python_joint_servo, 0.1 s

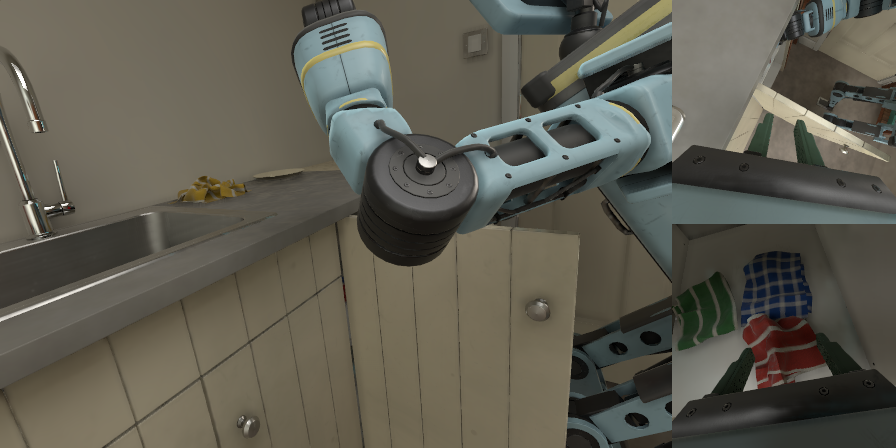R joints 75 14 -58 72 6 -62 57, 676 -105 606, 67 -3 -74, -3 -100 2, 86. L joints 105 54 -33 111 107 -107 -21, 464 256 1014, 8 -46 -88, -98 -18 0, 30. Torso joints 299. Base. Camera 170 819 1064, 54 -80 -26, -84 -52 -12
right.servo_j([1.310, 0.236, -1.020, 1.261, 0.106, -1.080, 0.992])
right.gripper.move(0.086)
left.servo_j([1.828, 0.945, -0.569, 1.935, 1.868, -1.867, -0.359])
left.gripper.move(0.030)
torso.move(0.299)
base.move(0.000, 0.000, 0.000)

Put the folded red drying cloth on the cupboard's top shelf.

right.servo_j([1.325, 0.243, -1.019, 1.294, 0.143, -1.117, 0.973])
left.servo_j([1.829, 0.944, -0.569, 1.935, 1.868, -1.867, -0.359])
